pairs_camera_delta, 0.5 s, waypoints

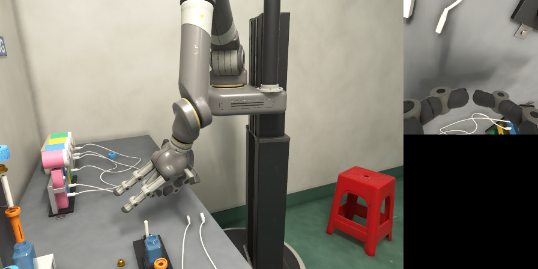R -117 173 816, -34 81 48, -77 6 -64, 5, tips 0 -15 158, 30 125 157, 0 13 160, -30 124 158. Base. Camera 462, -4 -96 -28

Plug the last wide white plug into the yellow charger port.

position x=+101 y=+28 z=-37 rotation rx=-6.6 ry=+28.1 rz=+3.0 grip=+1 thumb thumb_x=+0 thumb_y=+0 thumb_z=+0 index index_x=+0 index_y=+0 index_z=+0 middle middle_x=+0 middle_y=+0 middle_z=+0 ring ring_x=+0 ring_y=+1 ring_z=-1 | base forward=+0 left=+0 turn_left=+0.0
